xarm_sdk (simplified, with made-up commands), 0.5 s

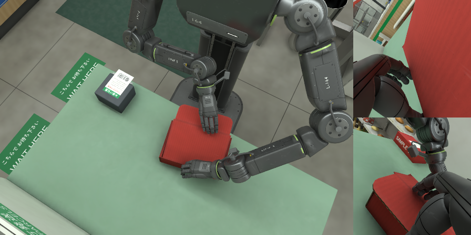R 286 100 133, 8 24 -97, 87 46 19, 81, tips 11 -13 102, 18 89 104, 4 90 105, -11 90 102, -24 88 86. L 478 117 66, 19 -12 -97, -15 98 -15, 60, tips 12 -3 105, 18 -76 105, 4 -76 105, -11 -76 102, -22 -76 91. Base. Camera 682 130 1080, -34 -15 -93, -43 90 1
right.set_servo_cartesian([285.8, 99.7, 132.9, 168.9, -9.6, 120.0])
right.set_gripper_position(850)
right.move_thumb(11.3, -12.7, 102.1)
right.move_index(17.6, 88.8, 104.1)
right.move_middle(3.6, 89.9, 104.8)
right.move_ring(-10.7, 90.0, 102.3)
right.move_little(-24.0, 87.6, 86.0)
left.set_servo_cartesian([478.1, 116.7, 66.4, -171.5, 9.8, -169.9])
left.set_gripper_position(636)
left.move_thumb(12.5, -2.8, 104.7)
left.move_index(17.7, -75.5, 105.4)
left.move_middle(3.8, -75.8, 105.3)
left.move_ring(-10.8, -76.2, 101.7)
left.move_little(-22.4, -75.7, 91.4)
base.move(0.0, 0.0, 0.0)

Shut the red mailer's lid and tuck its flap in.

right.set_servo_cartesian([293.5, 100.4, 158.6, 169.8, -9.4, 120.2])
right.move_thumb(12.5, -11.2, 103.2)
right.move_index(17.5, 88.9, 104.1)
right.move_middle(3.6, 89.4, 104.9)
right.move_ring(-10.7, 90.0, 102.4)
right.move_little(-23.6, 87.5, 86.1)
left.set_servo_cartesian([478.2, 116.9, 65.8, -171.5, 9.9, -169.9])
left.set_gripper_position(639)
left.move_thumb(12.3, -2.5, 104.3)
left.move_index(18.7, -75.6, 104.4)
left.move_middle(3.3, -75.4, 105.2)
left.move_little(-22.8, -78.0, 91.3)
base.move(0.1, -0.1, 0.0)
